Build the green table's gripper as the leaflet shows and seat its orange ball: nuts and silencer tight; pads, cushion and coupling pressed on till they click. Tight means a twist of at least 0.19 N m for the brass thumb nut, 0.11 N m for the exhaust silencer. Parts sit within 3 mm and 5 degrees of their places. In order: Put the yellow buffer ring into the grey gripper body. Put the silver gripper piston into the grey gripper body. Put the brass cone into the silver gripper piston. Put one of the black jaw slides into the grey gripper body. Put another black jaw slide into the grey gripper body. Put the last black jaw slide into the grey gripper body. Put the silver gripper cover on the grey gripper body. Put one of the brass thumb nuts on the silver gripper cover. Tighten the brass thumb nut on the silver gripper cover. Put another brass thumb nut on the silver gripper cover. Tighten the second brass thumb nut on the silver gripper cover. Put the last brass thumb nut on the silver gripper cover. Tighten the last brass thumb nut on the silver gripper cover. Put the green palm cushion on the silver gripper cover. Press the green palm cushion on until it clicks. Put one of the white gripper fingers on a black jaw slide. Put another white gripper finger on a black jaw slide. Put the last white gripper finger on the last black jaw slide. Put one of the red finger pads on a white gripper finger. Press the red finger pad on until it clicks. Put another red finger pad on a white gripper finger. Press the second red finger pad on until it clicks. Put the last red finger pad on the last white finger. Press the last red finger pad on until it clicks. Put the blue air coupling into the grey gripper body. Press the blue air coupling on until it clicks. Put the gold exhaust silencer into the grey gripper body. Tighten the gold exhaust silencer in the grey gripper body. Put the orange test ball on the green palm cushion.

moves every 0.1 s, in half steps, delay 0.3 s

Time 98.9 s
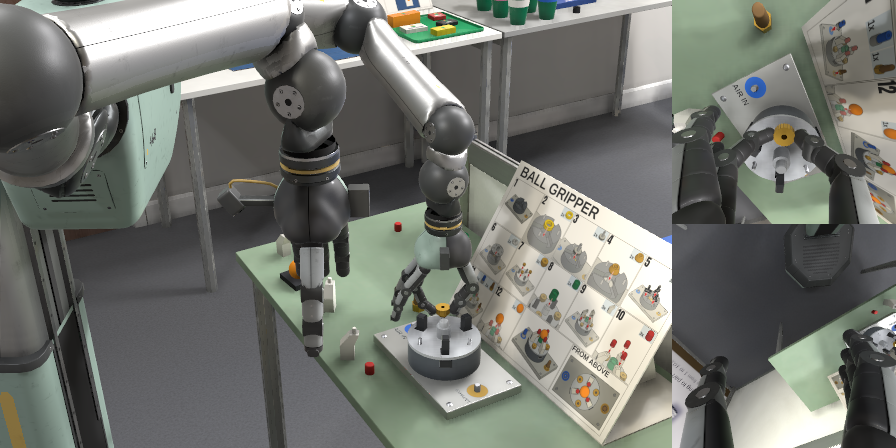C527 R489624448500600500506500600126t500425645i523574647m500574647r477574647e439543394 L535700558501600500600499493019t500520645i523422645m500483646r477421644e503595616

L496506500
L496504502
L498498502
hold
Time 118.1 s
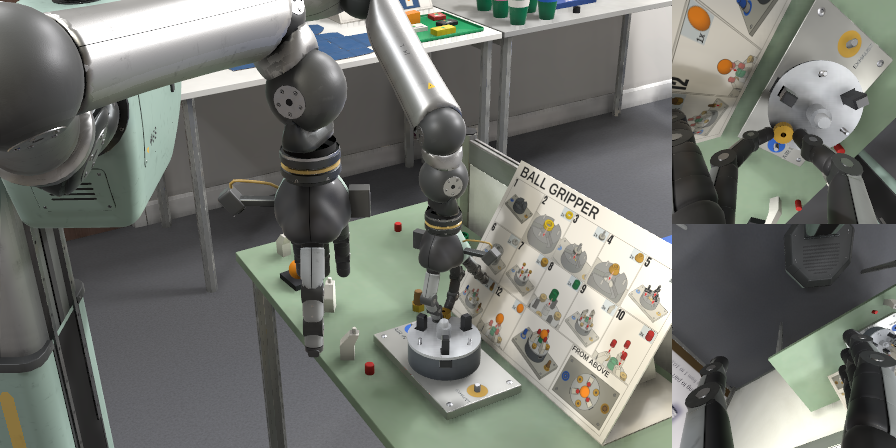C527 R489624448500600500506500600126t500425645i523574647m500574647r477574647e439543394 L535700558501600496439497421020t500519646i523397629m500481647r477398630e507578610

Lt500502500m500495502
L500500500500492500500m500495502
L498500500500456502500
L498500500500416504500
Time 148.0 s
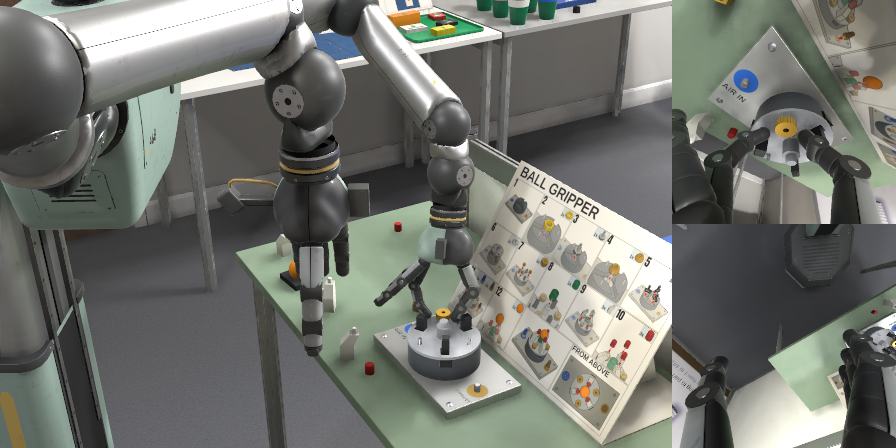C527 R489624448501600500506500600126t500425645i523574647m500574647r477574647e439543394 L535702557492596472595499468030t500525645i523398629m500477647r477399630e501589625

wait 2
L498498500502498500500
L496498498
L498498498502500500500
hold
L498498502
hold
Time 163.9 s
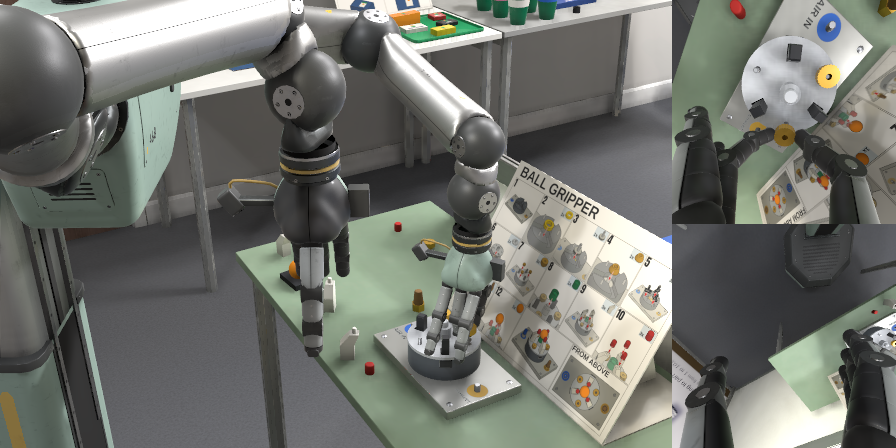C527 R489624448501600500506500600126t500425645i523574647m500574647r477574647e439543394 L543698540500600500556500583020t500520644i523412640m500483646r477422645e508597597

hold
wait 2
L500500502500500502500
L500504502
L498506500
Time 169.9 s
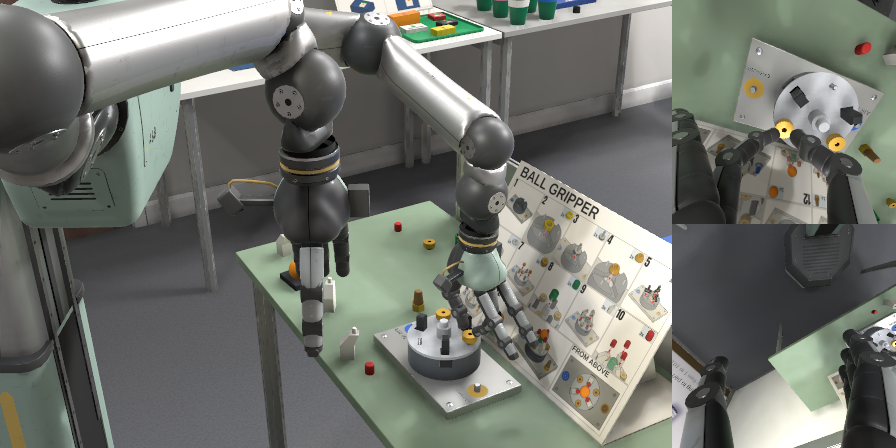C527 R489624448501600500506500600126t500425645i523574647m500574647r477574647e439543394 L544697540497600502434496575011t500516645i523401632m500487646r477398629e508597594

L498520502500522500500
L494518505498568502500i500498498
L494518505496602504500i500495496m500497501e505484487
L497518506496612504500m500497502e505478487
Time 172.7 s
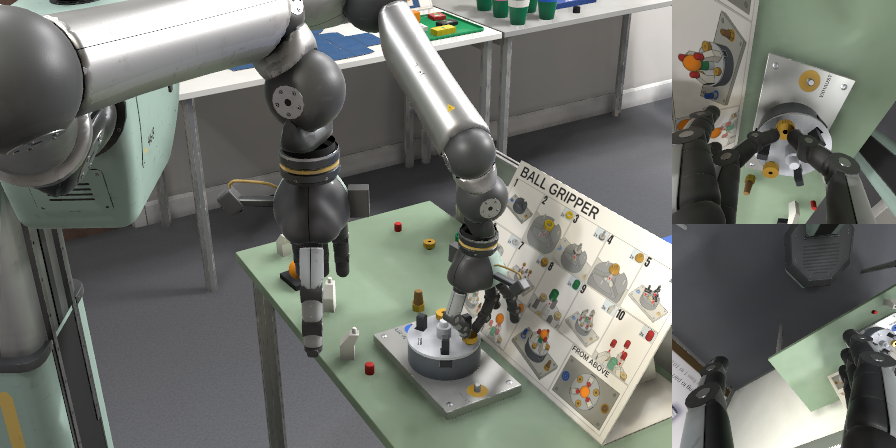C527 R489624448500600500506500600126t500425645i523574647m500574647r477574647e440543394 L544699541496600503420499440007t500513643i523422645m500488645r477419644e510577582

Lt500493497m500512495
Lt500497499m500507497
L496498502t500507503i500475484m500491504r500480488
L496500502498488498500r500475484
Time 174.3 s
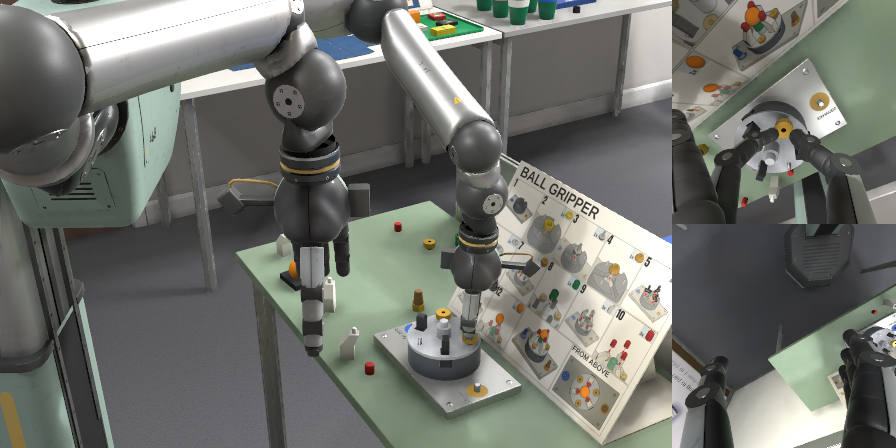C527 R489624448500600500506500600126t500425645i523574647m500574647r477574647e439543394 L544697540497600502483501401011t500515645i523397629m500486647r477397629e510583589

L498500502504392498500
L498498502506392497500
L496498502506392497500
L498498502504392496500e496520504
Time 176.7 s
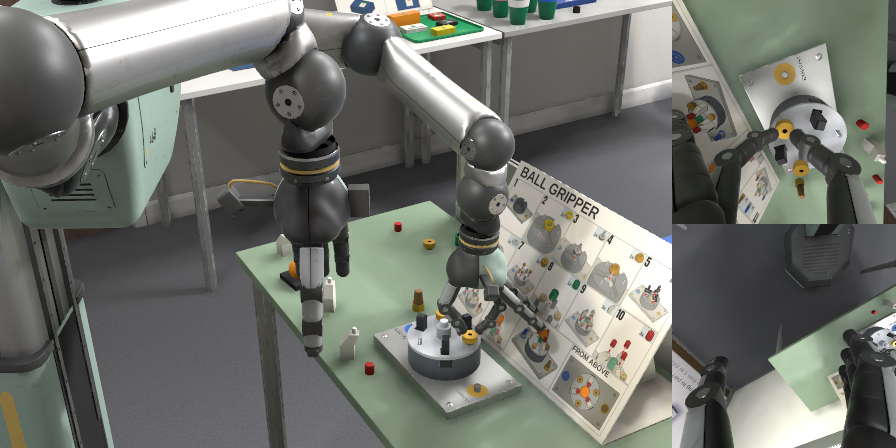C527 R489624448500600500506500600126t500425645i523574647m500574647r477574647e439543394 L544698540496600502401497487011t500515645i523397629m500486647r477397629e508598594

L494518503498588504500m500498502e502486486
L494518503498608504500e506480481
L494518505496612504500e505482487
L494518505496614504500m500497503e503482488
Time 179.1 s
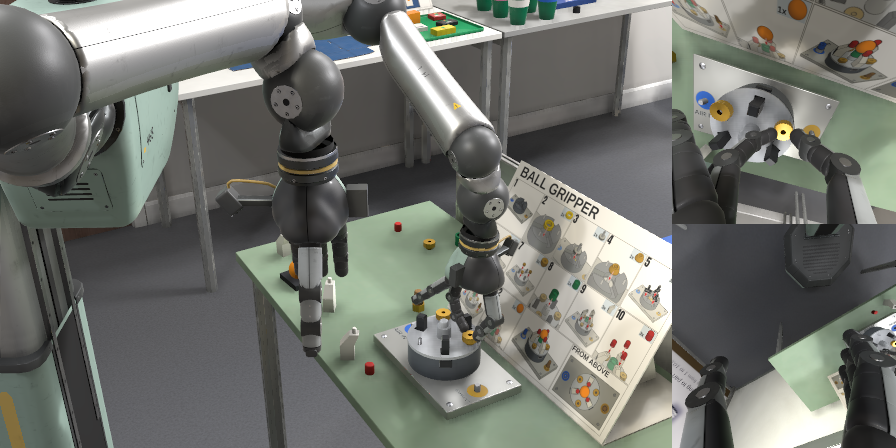C527 R488624448501600500506500600126t500425645i523574647m500574647r477574647e440543394 L544699540496600503553504415014t500516645i523397629m500485647r477397629e510583586

L496520500492616503500t500499500e500514502
L496520500492614503500t500498500m500495504e502504496
L496518500494610503500t500497500
L496506500496572502500m500493505
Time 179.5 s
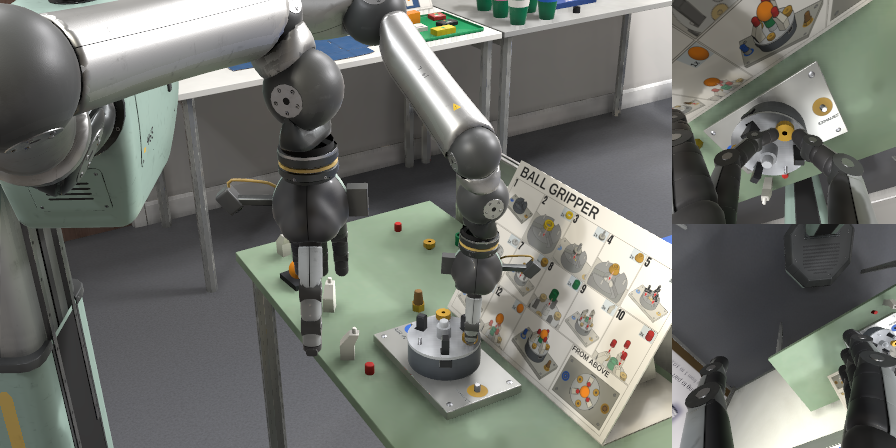C527 R488624448501600500506500600126t500425645i523574647m500574647r477574647e440543394 L545699540497600503472502404014t500518645i523397629m500487646r477397629e510583586

L496492500496528502500t500496499
L496492502
L496494504t500499499m500498500
L496496502m500503497
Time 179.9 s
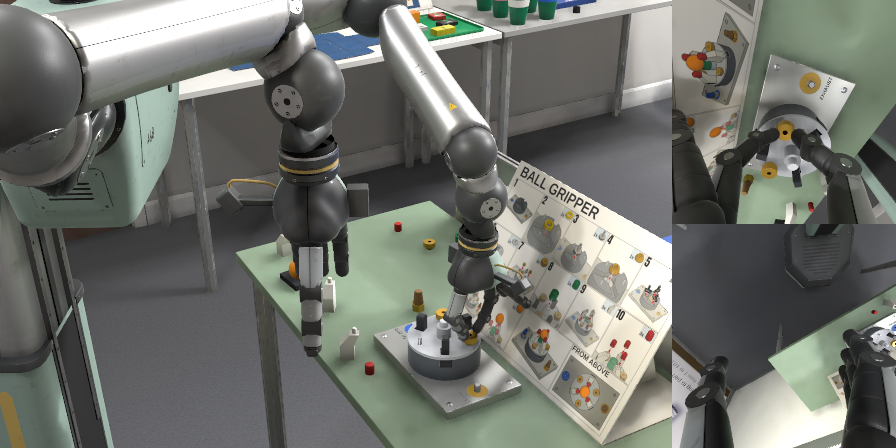C527 R488624448501600500506500600126t500425645i523574647m500574647r477574647e440543394 L545699540497600503421500439012t500517645i523397629m500487648r477397629e510579584

Lt500501500m500504497
L496498502500496500500m500503498
L498498502502458500500
L498500502504414498500
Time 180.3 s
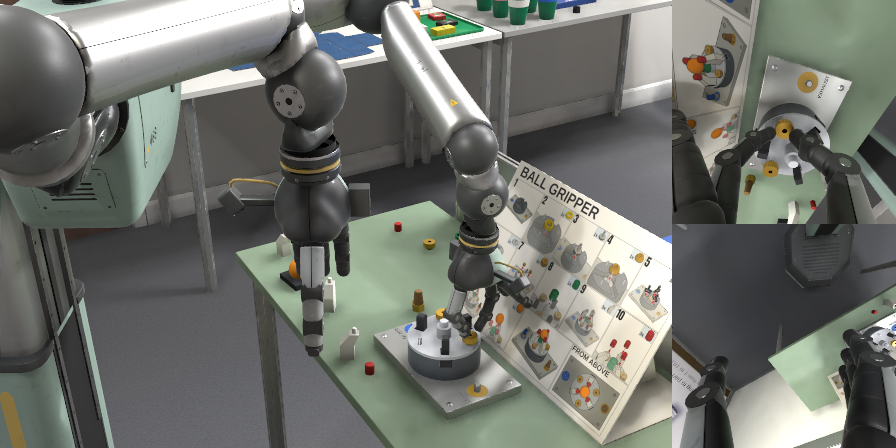C527 R489624448501600500506500600126t500425645i523574647m500574647r477574647e439543394 L545698540497600502420499440014t500515644i523397629m500484648r477397629e510578585

L498500502504394498500
L496498502504390498500
L496498502504388498500
L496500500504388498500
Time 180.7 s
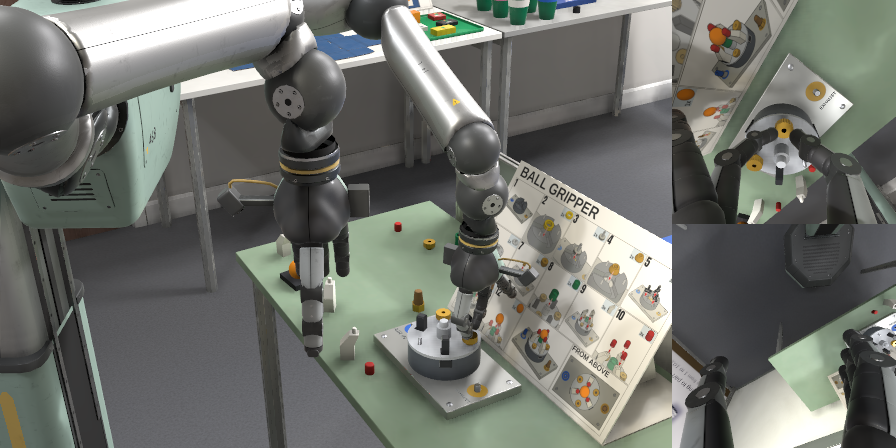C527 R489624448501600500506500600126t500425645i523574647m500574647r477574647e439543394 L544698540497600502453500412012t500516645i523397629m500486647r477397629e510581587

L498500502506390497500
L498500502506392497500
L498500502504390496500
L498498502504388496500
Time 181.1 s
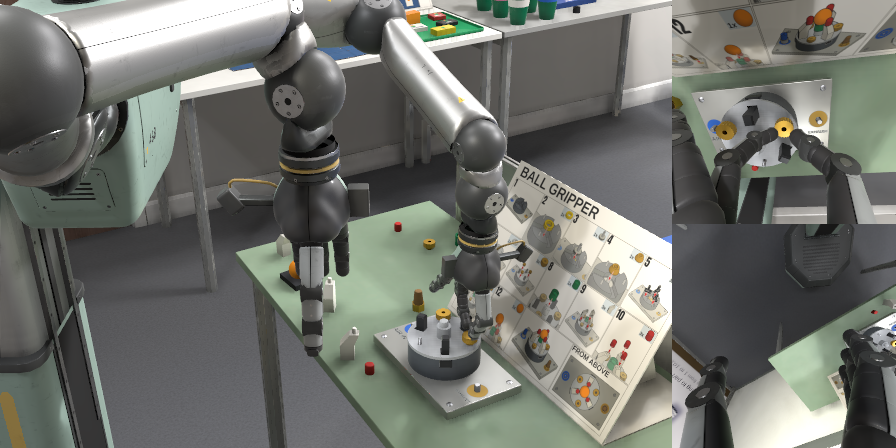C527 R488624448501600500506500600126t500425645i523574647m500574647r477574647e439543394 L544698540496600502535503407012t500516645i523397629m500486647r477397629e510588591

L498498502504390498500e500514496
L498500500504388498500e499504494
L498498500504390498500e501500494
L496498502504390498500
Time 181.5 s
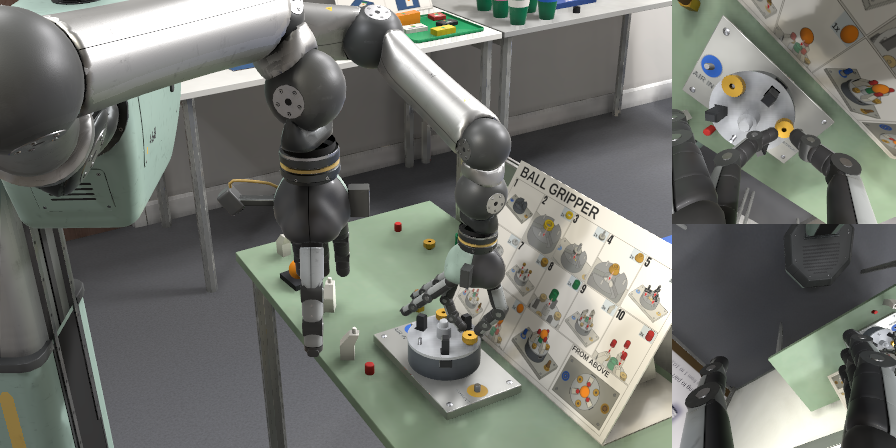C527 R489624448501600500506500600126t500425645i523574647m500574647r477574647e439543394 L544698540497600502594504465012t500516645i523397629m500486647r477397629e509594594

L498498502504390498500
L498500502504388498500e499512494
L498500502504388498500
L498498502504390498500e501502494
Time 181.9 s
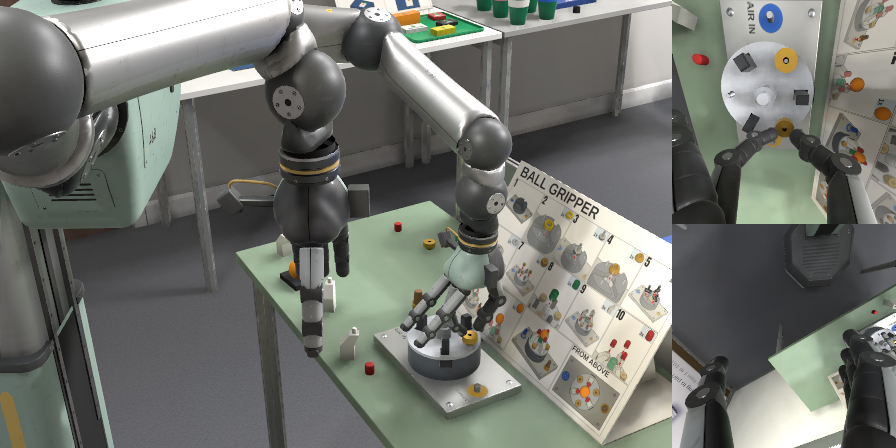C527 R489624448500600500506500600126t500425645i523574647m500574647r477574647e439543394 L544698540497600502588502547012t500516645i523397629m500486647r477397629e509595594

L496500502504390498500e502496496
L498496502504390496500e503500494
L498498502504390498500e501500494
L498498502504390498500e500502496
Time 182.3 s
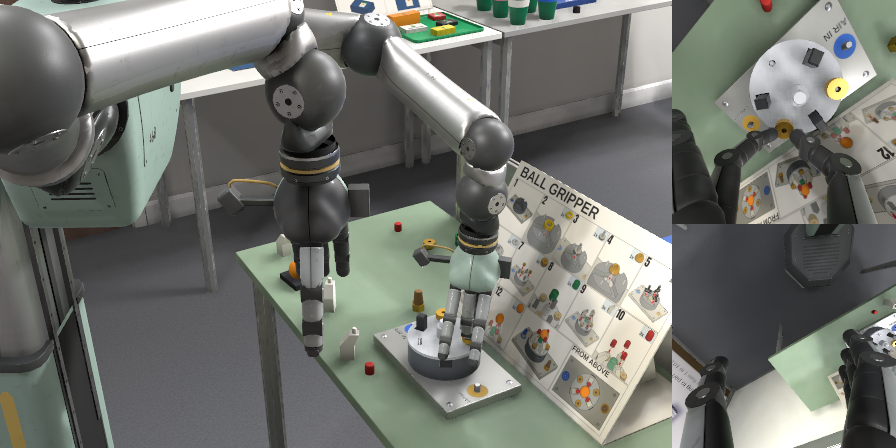C527 R489624448500600500506500600126t500425645i523574647m500574647r477574647e439543394 L544698540497600502522499597012t500516645i523397629m500486647r477397629e508598594

L498498502504388498500e501500494
L498500502504388498500e500502496
L498500500504388498500e501502492
L496500502504390498500
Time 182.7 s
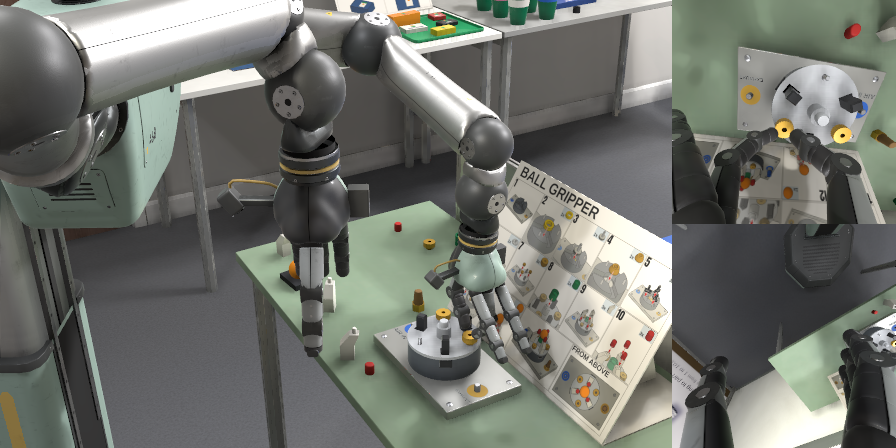C527 R489624448500600500506500600126t500425645i523574647m500574647r477574647e439543394 L544698540497600502442496581012t500516645i523397629m500486647r477397629e508597594

L498500502504390496500
L496504502504394498500e496524498
L498512502504432498500
L496522502502480500500
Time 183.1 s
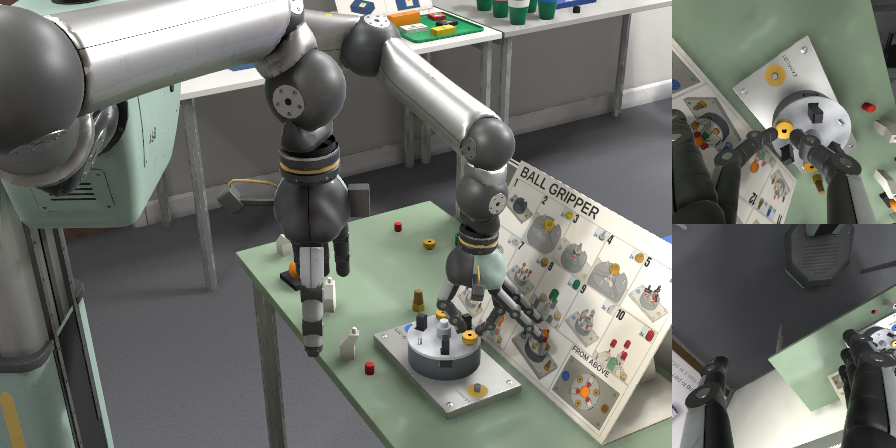C527 R489624448501600500506500600126t500425645i523574647m500574647r477574647e439543394 L544698540497600502400497509012t500516645i523397629m500486647r477397629e508598594

L494520503498538502500
L492518503496588502500
L494518503496610504500e503482490
L494518505496614504500m500499502e506480485
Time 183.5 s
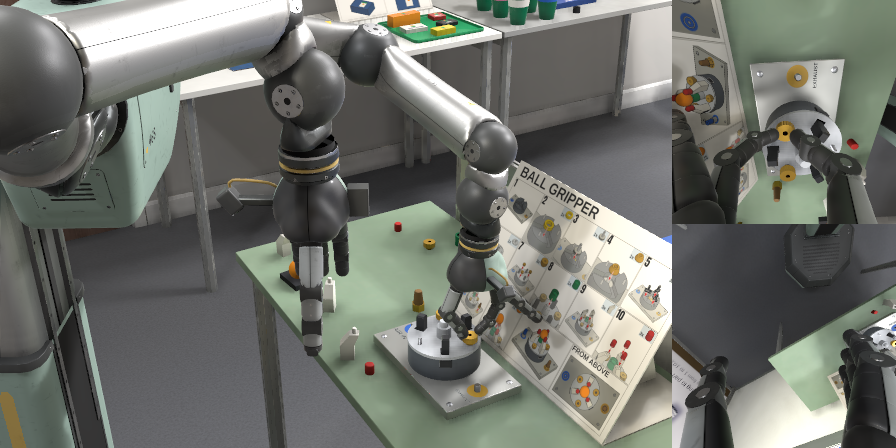C527 R488624448501600500506500600126t500425645i523574647m500574647r477574647e439543394 L545699540497600502404498473011t500516644i523397629m500487645r477397629e507602594

L494518505496616504500t500500501e503482490
L494518505496614504500m500498503e503484488
L495518507496614504500t500499501m500497503e501484490
L495518507496614504500e501492490
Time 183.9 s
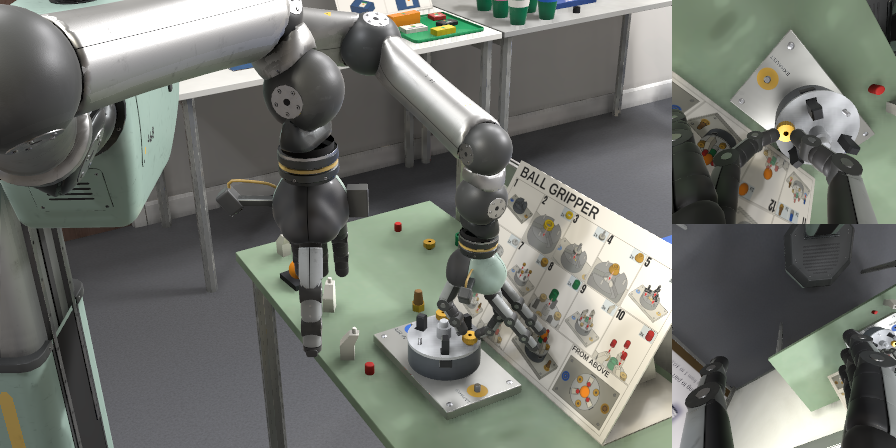C527 R488624448501600500506500600126t500425645i523574647m500574647r477574647e440543394 L545699540498600502414497551011t500516644i523397629m500488645r477397629e508597593

L497518506496614502500m500496503e503488488
L497518506496614502500m500496503e502484486
L499518506496614502500m500495503e504480479
L499520506496614504500t500499501e501480476
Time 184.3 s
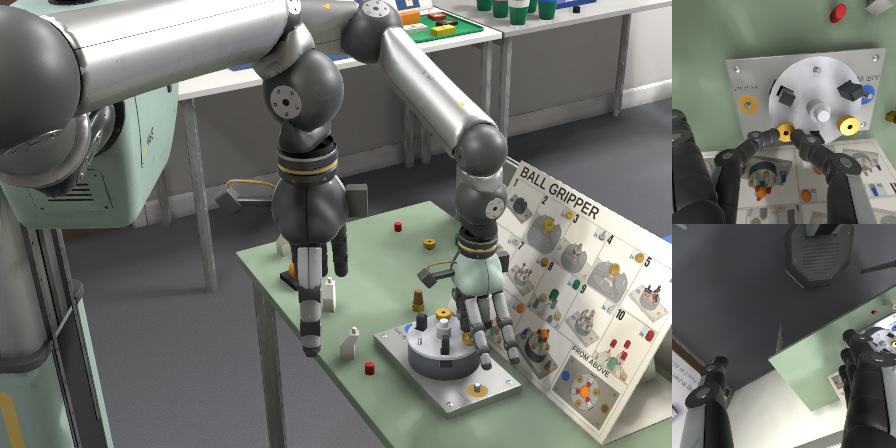C527 R488624448501600500506500600126t500425645i523574647m500574647r477574647e440543394 L544699539497600502481498598011t500516645i523397629m500488646r477397629e509592591

L500520504496614504500
L500520504496616502500m500496503e498496486
L498520502494614503500t500501501e502512496
L498520502494614505500e499512494
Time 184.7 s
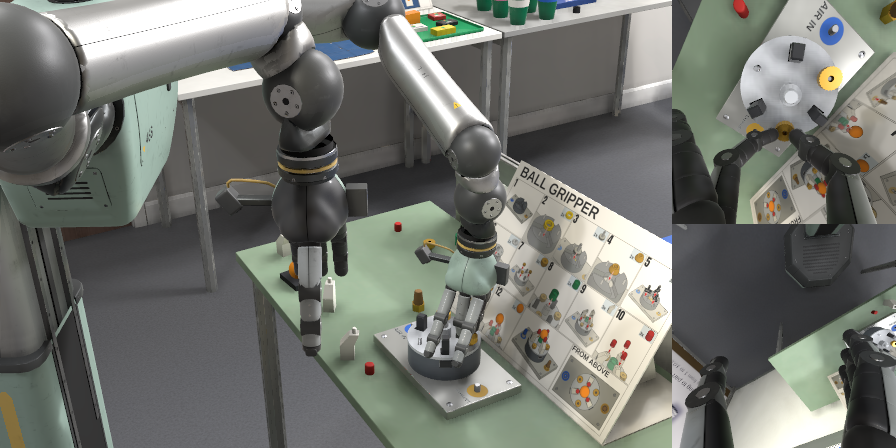C527 R488624448501600500506500600126t500425645i523574647m500574647r477574647e440543394 L544699540497600502561500579011t500515645i523397629m500486646r477397629e510585588

L496520502496616504500t500502501e497512492
L496520500496614502500t500503502m500498503e497514494
L496520500496614502500e497514494
L494520503494614503500t500504501m500499502e502512496
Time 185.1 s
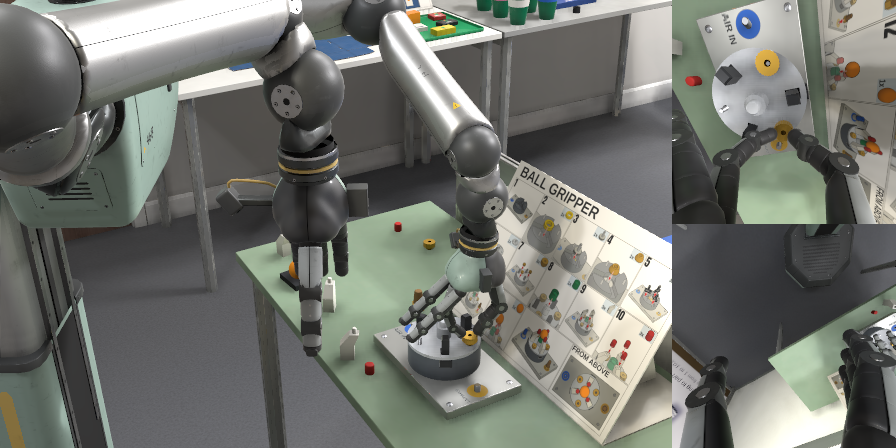C527 R488624449501600500506500600126t500425645i523574647m500574647r477574647e440543394 L544699540496600502600504505011t500513645i523397629m500484647r477397629e510583587

L494520503494614503500t500505501e500516500
L494520503496616502500m500499502e502518496
L496520502496616502500t500505501m500499502e499514494
L496520502494614503500t500505502e502512496
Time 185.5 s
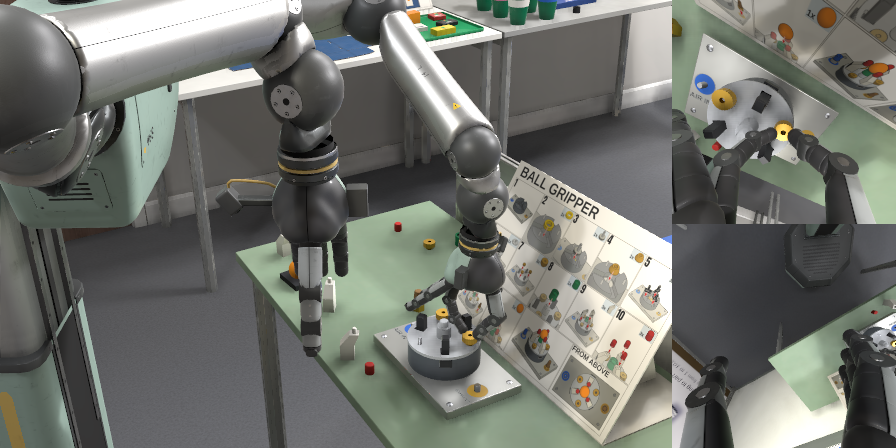C527 R488624448501600500506500600126t500425645i523574647m500574647r477574647e440543394 L544699540497600502570504429011t500514645i523397629m500485647r477397629e510583587

L496520502494614505500e498516498
L496520500494614505500m500499503e499514494
L494520501494614503500e501500490
L494518501494610503500m500498503
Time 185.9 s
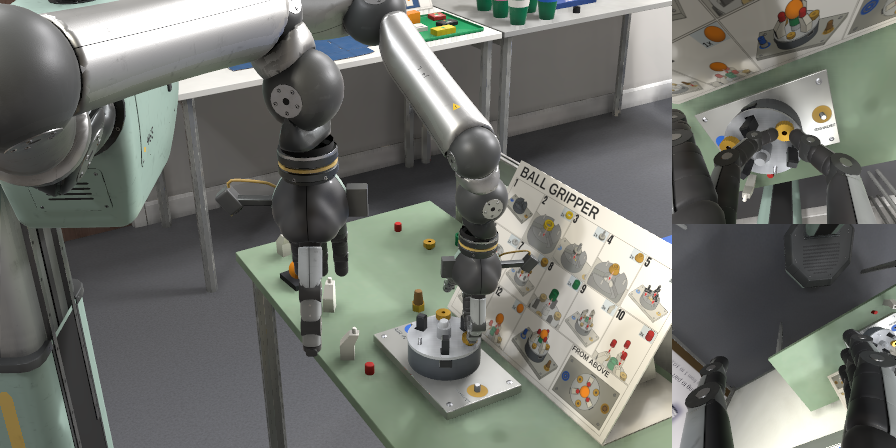C527 R488624448501600500506500600126t500425645i523574647m500574647r477574647e440543394 L544699540497600503492502400012t500515645i523397629m500486646r477397629e510583587

L494506501496574502500
L494492501498530502500m500496502
L494492501m500496502
L496494502t500499499m500498500
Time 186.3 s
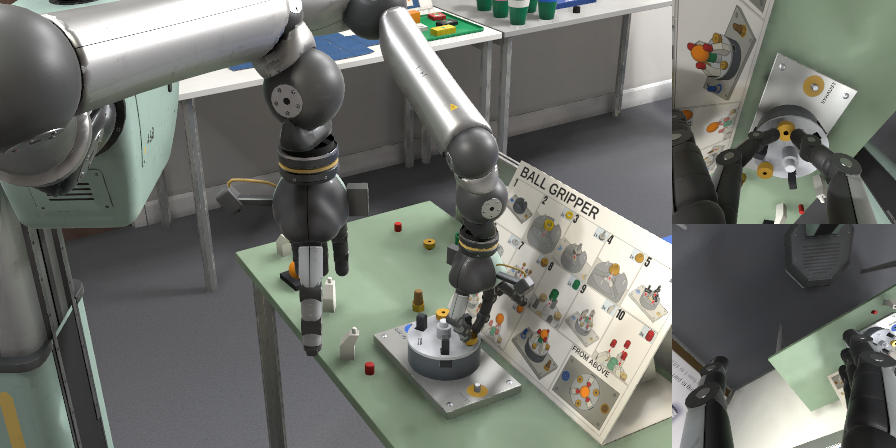C527 R488624448501600500506500600126t500425645i523574647m500574647r477574647e440543394 L545699540498600502424500436011t500517645i523397629m500488647r477397629e510580585

L496496502t500497499m500501499
Lm500502498
L496498502500496500500
L498498502502458500500
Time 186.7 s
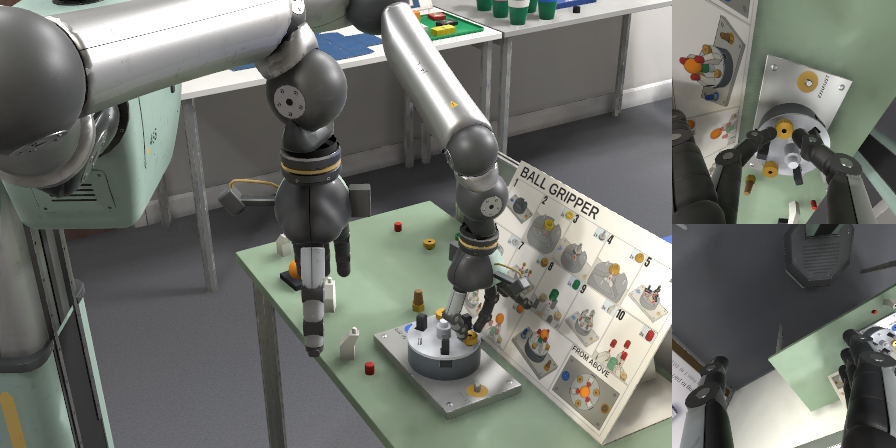C527 R489624448500600500506500600126t500425645i523574647m500574647r477574647e439543394 L544698540497600502420499441016t500518646i523397629m500484648r477397629e510578585

L498498502502414498500
L498498502504394498500
L496498502504390498500
L498500502504390496500
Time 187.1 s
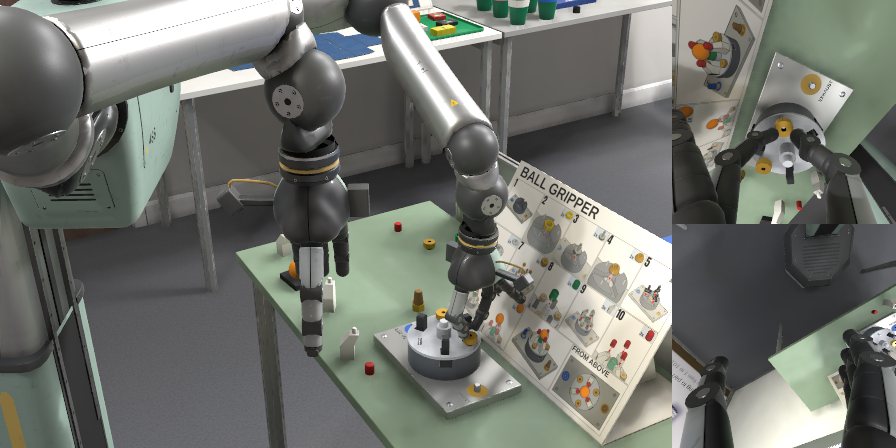C527 R489624448501600500506500600126t500425645i523574647m500574647r477574647e439543394 L544698540496600502435499424012t500516645i523397629m500486647r477397629e510579586

L498500502504388496500
L498500502504388498500
L498500500504390498500
L498498502504390498500
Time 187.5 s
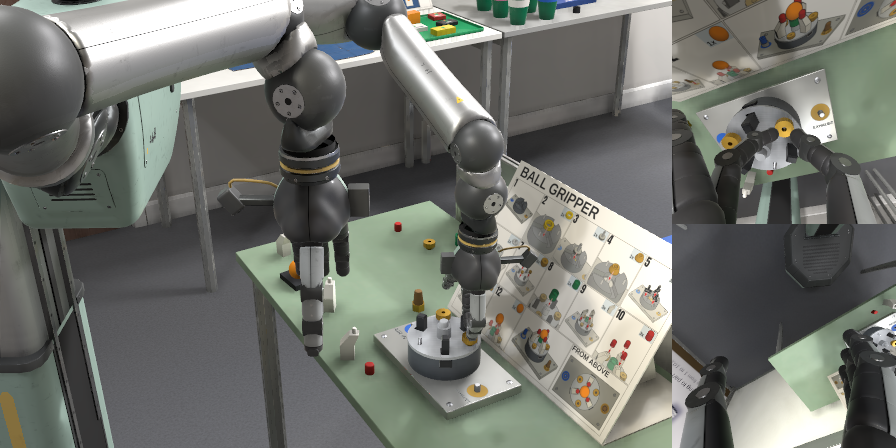C527 R489624448501600500506500600126t500425645i523574647m500574647r477574647e439543394 L544698540497600502514502401012t500516645i523397629m500486647r477397629e510586591

L498498502504388498500
L498500502506390497500
L498500500506388497500
L498498500504390498500e498506498
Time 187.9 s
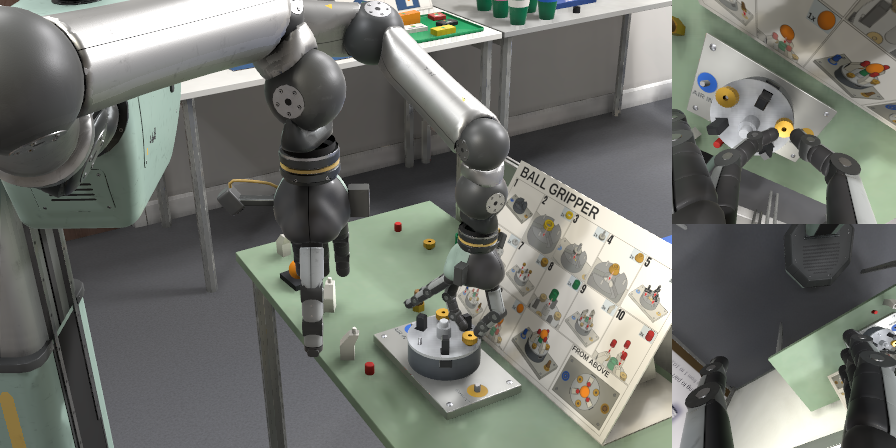C527 R489624448501600500506500600126t500425645i523574647m500574647r477574647e439543394 L544698540497600502584504446012t500516645i523397629m500486647r477397629e509593594

L496498502504390498500e500496498
L498498502504388496500e502498496
L496500502504388498500e501500494
L498498502504388498500
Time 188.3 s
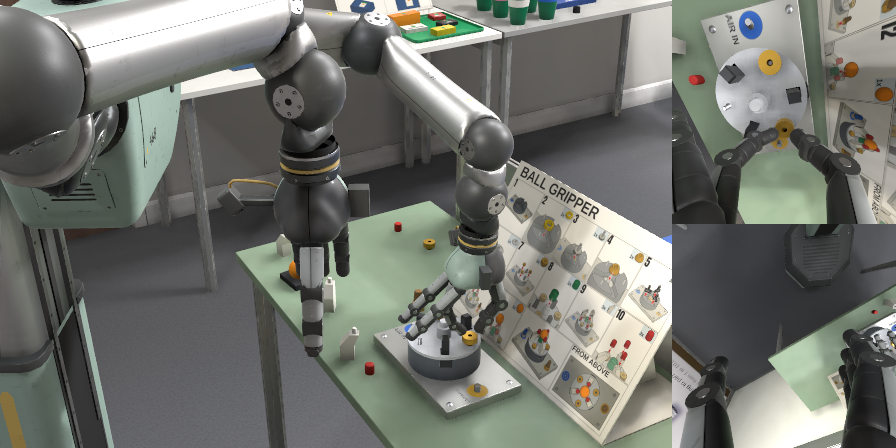C527 R489624448500600500506500600126t500425645i523574647m500574647r477574647e439543394 L544698540497600502596503527012t500516645i523397629m500486647r477397629e508597594

L498498502504390498500e501500494
L498500502504388498500
L500498500504388496500e501500494
L496500502504390498500e501498494
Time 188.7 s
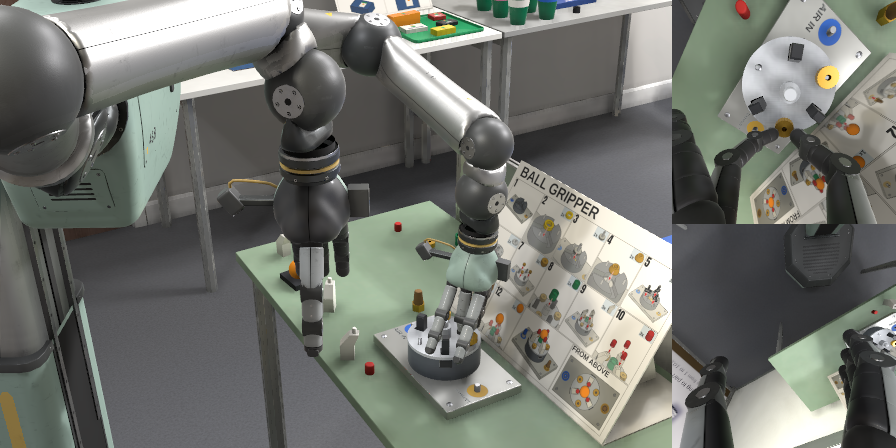C527 R489624448501600500506500600126t500425645i523574647m500574647r477574647e439543394 L544698540497600502543500591012t500516645i523397629m500486647r477397629e508598594

L498496502504390498500e501498494
L496498502504388498500e501502494
L498498502504388498500e500504496
L498500502504388498500e500500496
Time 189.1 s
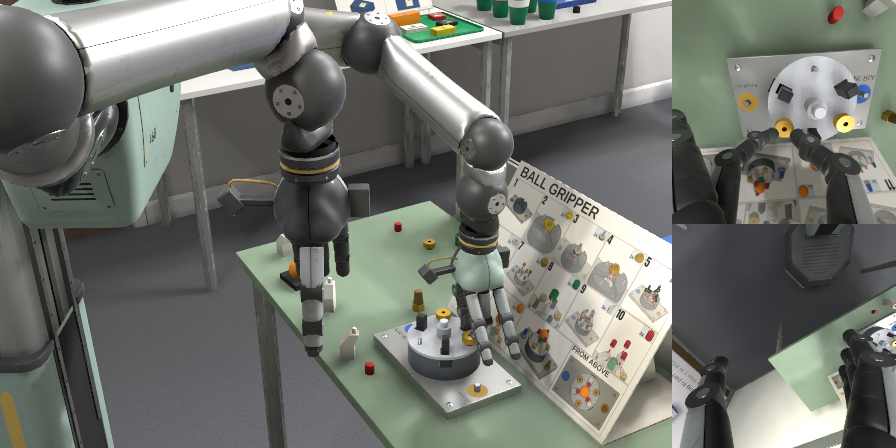C527 R489624448501600500506500600126t500425645i523574647m500574647r477574647e439543394 L544698540497600502460497592012t500516645i523397629m500486647r477397629e508597594

L498502502504388498500
L498500500504390496500e498520498
L496502502504394498500
L496512502502432498500
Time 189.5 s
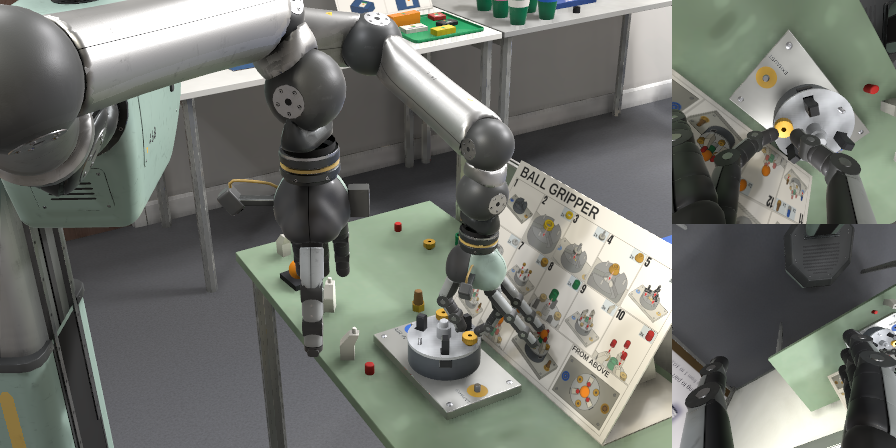C527 R489624448501600500506500600126t500425645i523574647m500574647r477574647e439543394 L544698540496600502405496530012t500516645i523397629m500486647r477397629e508597594

L496524504502480500500
L496520502500538500500
L494518503496588502500e505488489
L494518503496610504500m500498502e506480485
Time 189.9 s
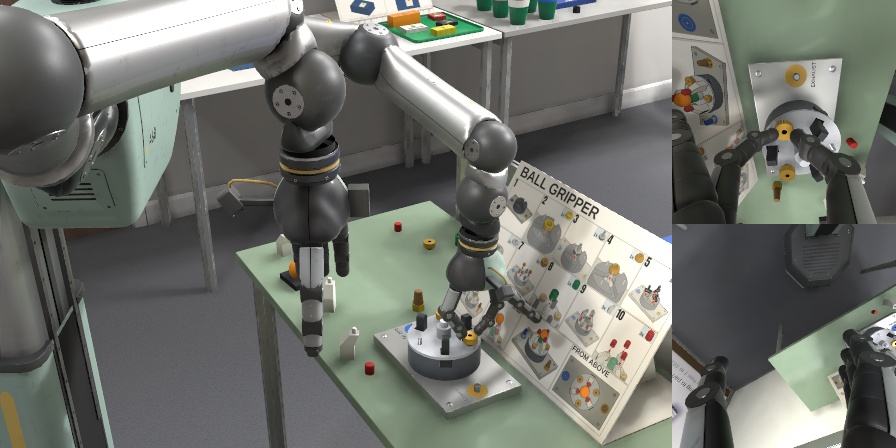C527 R488624448501600500506500600126t500425645i523574647m500574647r477574647e439543394 L545699540497600502405498469012t500516645i523397629m500487646r477397629e507602595

L494518503496614504500m500498503e505482487
L492518505496614504500t500499499m500497503e505484487
L492518505496614504500e504484485
L493518507496616504500t500498499m500496504e503486488
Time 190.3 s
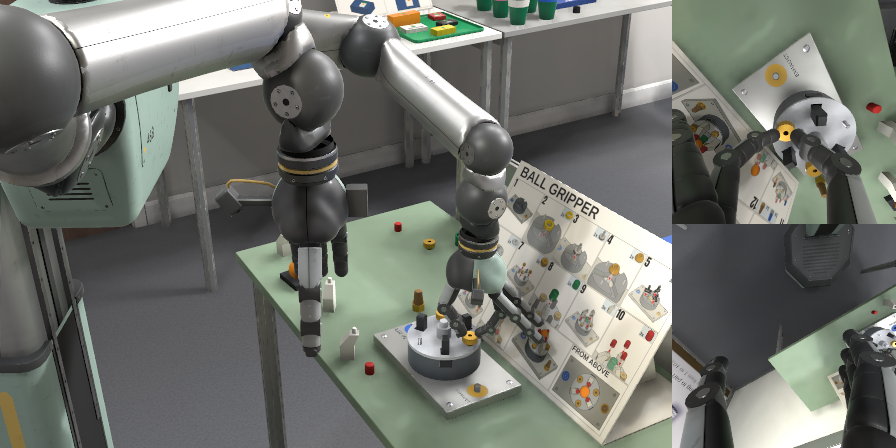C527 R488624448501600500506500600126t500425645i523574647m500574647r477574647e440543394 L545700540498600502405497531011t500517645i523397629m500488644r477397629e508598593

L495518507496614504500e502490486
L495518507498614504500m500494505
L495518509498614504500t500497500
L497518508496614504500m500493505
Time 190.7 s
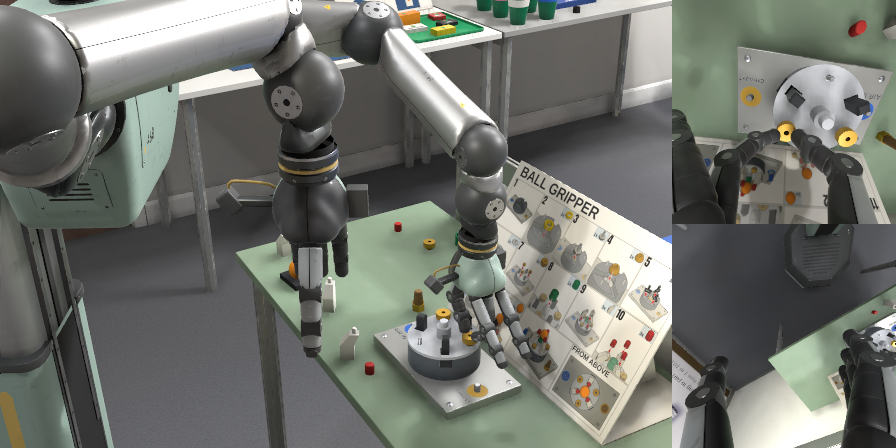C527 R488624448501600500506500600126t500425645i523574647m500574647r477574647e440543394 L544700539497600502461498592011t500517645i523397629m500488645r477397629e509592592

L499518508496614502500t500497500m500492505e502478480
L499520508496614502500e502486480
L499520506498614502500m500492504e502500482
L499520506498614502500e499510490
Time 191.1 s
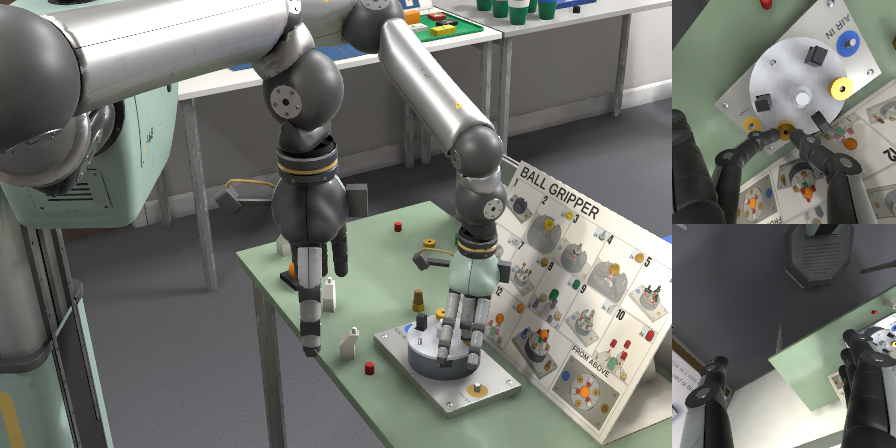C527 R488624448501600500506500600126t500425645i523574647m500574647r477574647e440543394 L544699540497600501543500590010t500516645i523397629m500488646r477397629e510587589

L496520504496614502500m500493504e501512494
L496520504496614502500t500501501e501514494
L496520504496616502500e499510492
L496520504496614502500t500502501e499510492
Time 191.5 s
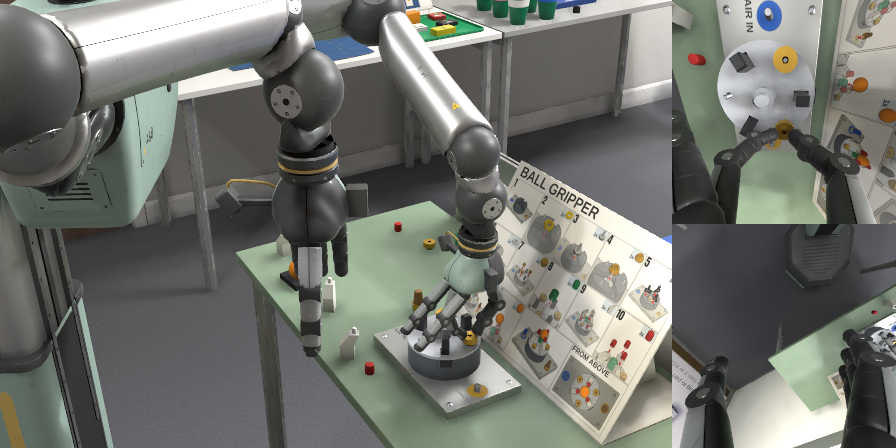C527 R488624448501600500506500600126t500425645i523574647m500574647r477574647e440543394 L544699540497600502596503527010t500513644i523397629m500486646r477397629e510583587

L496520504496614500500t500503501m500494504e500514498
L496520504496616500500t500504502e502516498
L496520504496614502500e501512492
L496520504496614502500t500505502e501514494
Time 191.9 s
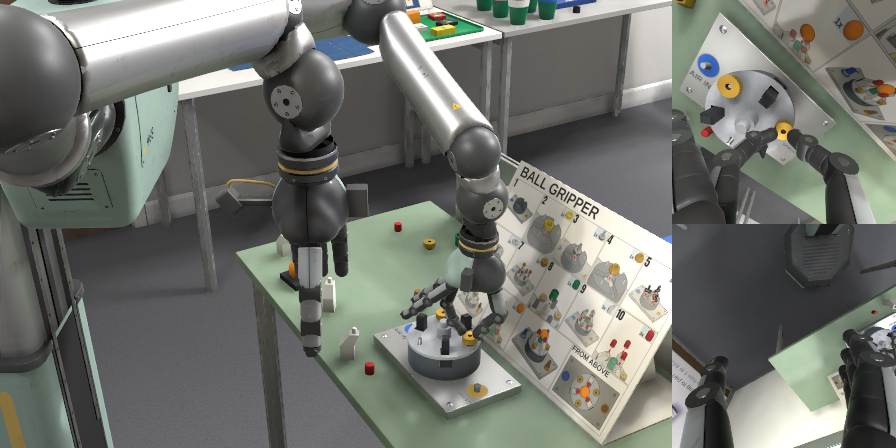C527 R488624448501600500506500600126t500425645i523574647m500574647r477574647e440543394 L544699540496600502584504445010t500513644i523397629m500485647r477397629e510583587

L498520504494614503500t500505502m500494504e500520502
L498520504494614503500t500506502e502514498
L498520502494614503500e501508492
L498522502494614503500
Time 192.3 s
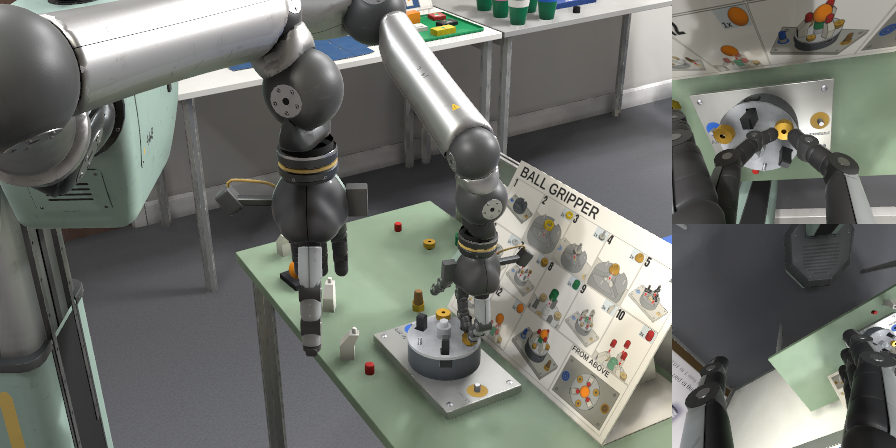C527 R488624448501600500506500600126t500425645i523574647m500574647r477574647e440543394 L544699540497600503513503401010t500513645i523397629m500486647r477397629e510583586

L498520500494610503500t500505501
L496506498496572502500
L496492498498530502500m500490504
L496490500t500501500
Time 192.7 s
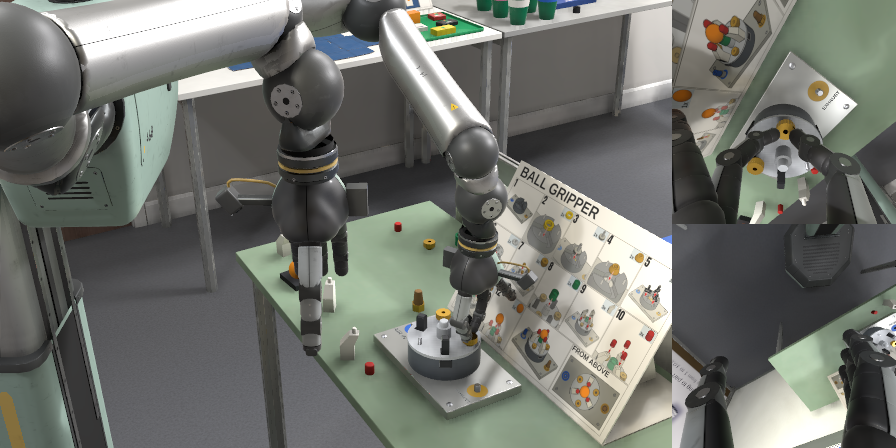C527 R488624449501600500506500600126t500425645i523574647m500574647r477574647e440543394 L544699541497600503435500424010t500515645i523397629m500488646r477397629e510581586

Lt500498500m500497500
Lt500497499m500504497
Lm500506497
L498498502500494500500
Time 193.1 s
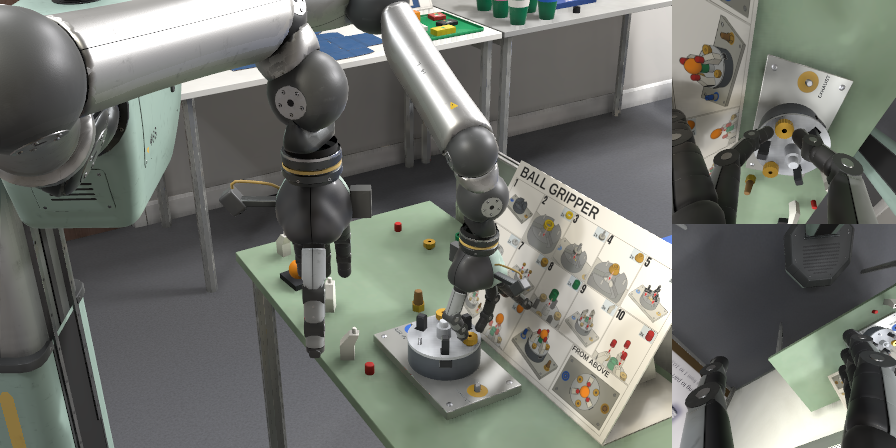C527 R489624448500600500506500600126t500425645i523574647m500574647r477574647e439543394 L544698540497600503420499440021t500519646i523397629m500480650r477397629e510578584

L500498502500458498500
L500500500502414498500
L498500502504394498500
L498498502504388498500
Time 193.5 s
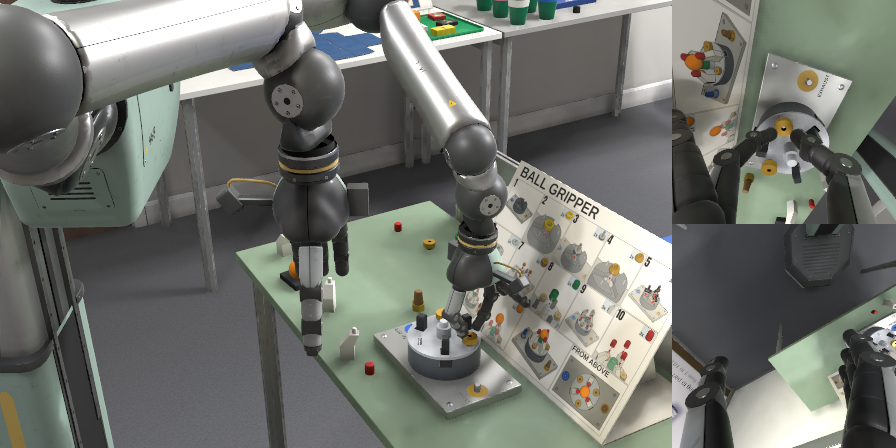C527 R488624448501600500506500600126t500425645i523574647m500574647r477574647e439543394 L544698540497600502424499435014t500516645i523397629m500485647r477397629e510577584

L498498502504388496500
L498500502504390496500
L498500502504390498500
L498500502504388498500
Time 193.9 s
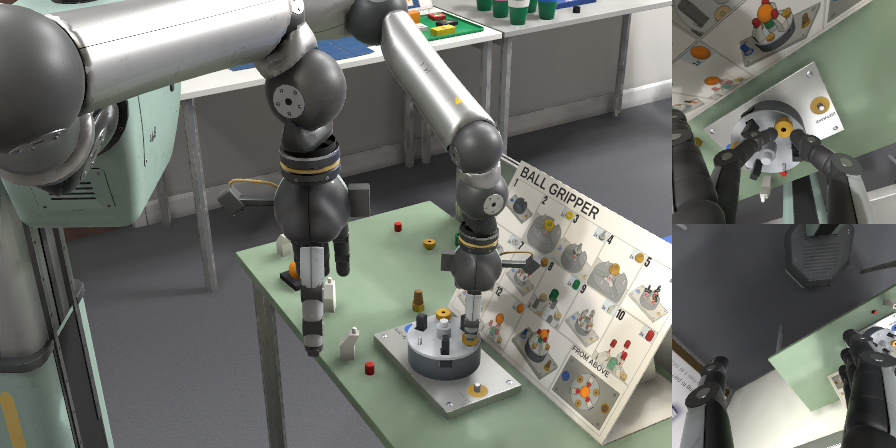C527 R489624448500600500506500600126t500425645i523574647m500574647r477574647e439543394 L544698540497600502494502400013t500516645i523397629m500485647r477397629e510583589

L498500502506388497500
L498498502504390498500
L498498500504390498500
L498500502504390498500
